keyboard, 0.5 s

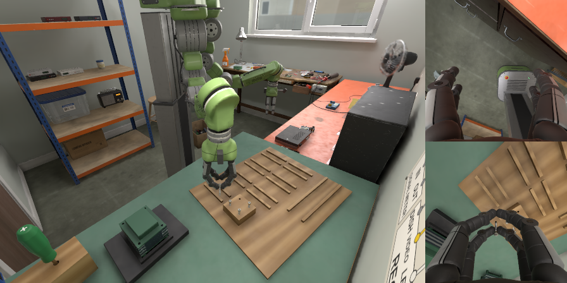R 9 412 434, 0 100 0, 100 0 3, 0, tips 19 -6 146, 18 7 146, -18 7 147, -18 -9 147. L 365 533 1239, 0 100 0, -21 0 -98, 126, tips 18 74 147, 18 -74 147, -18 -74 147, -18 74 147. Base. Camera 1378, -2 54 84, 100 3 0

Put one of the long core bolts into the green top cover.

R> a129 r22 s30 q1
